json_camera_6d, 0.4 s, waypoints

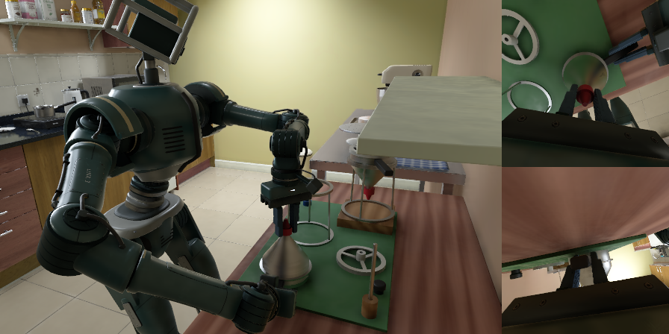R 57 280 773, 26 22 94, -96 -8 29, 20. L 84 147 826, 3 95 31, -90 16 -41, 29. Base. Camera 533, -3 -95 -31
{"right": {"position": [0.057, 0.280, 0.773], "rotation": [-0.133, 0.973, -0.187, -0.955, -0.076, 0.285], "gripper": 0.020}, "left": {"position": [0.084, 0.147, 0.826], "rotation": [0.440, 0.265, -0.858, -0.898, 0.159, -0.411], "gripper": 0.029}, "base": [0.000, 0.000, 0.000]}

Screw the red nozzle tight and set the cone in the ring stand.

{"right": {"position": [0.057, 0.281, 0.772], "rotation": [-0.132, 0.974, -0.184, -0.955, -0.075, 0.288], "gripper": 0.000}, "left": {"position": [0.084, 0.146, 0.826], "rotation": [-0.445, 0.296, -0.845, -0.895, -0.113, 0.432], "gripper": 0.025}, "base": [0.000, 0.000, 0.000]}
